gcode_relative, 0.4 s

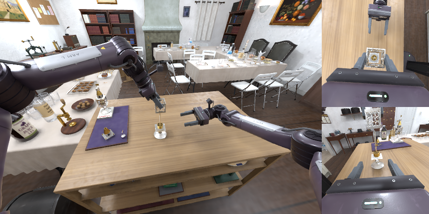R 601 -120 122, -15 97 -18, 99 15 -1, 74. L 584 21 248, 8 -49 -87, -99 -16 0, 52. Base. Camera 144 2 556, 80 2 -61, 3 -100 0

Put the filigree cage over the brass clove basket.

T1 G91 G1 X-0.1 Y-0.4 Z0.0
T2 G91 G1 X-0.9 Y0.3 Z-47.2 A0.0 B0.0 C0.0 S44.6
